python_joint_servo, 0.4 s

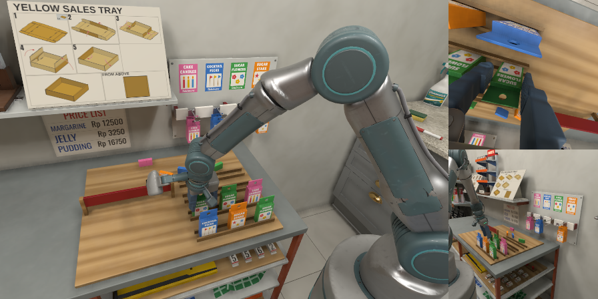R joints -39 35 108 -21 29 65, 499 319 888, 24 -3 -97, 16 99 1, 54. Torso joints 168. Base. Camera -17 554 1507, 69 -44 -57, -49 -87 7
arm.servo_j([-0.673, 0.604, 1.889, -0.362, 0.503, 1.140])
arm.gripper.move(0.054)
torso.move(0.168)
base.move(0.000, 0.000, 0.000)

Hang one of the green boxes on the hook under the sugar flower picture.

arm.servo_j([-0.664, 0.552, 1.880, -0.324, 0.559, 1.089])
arm.gripper.move(0.053)
